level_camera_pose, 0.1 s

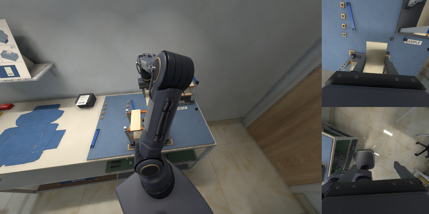R 512 330 -61, 0 100 0, 61 0 -80, 110. L -76 480 530, 1 100 0, 98 -1 19, 53. Base. Head 53 49. Camera 726, 0 75 66, 100 0 0
R628582235500600500561500420110 L481620383501600500598499519053 B500500500 E500500

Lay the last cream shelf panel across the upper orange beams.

L481617371500600500599500516043 E499500
